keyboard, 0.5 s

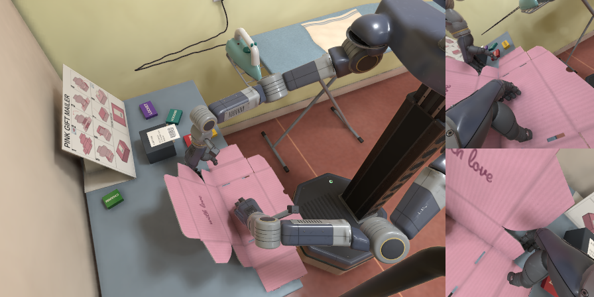R -90 912 560, 39 92 11, -82 40 -41, 60, tips 15 10 124, 21 85 126, 4 84 125, -12 85 122, -27 87 109. L 75 937 380, 11 99 7, 46 1 -89, 78, tips 11 -1 124, 21 -94 126, 4 -93 124, -12 -95 122, -27 -94 107. Base. Camera 954, -3 81 58, 100 3 0

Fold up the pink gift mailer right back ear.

R> d57 r1 w14 k12 e3 j2
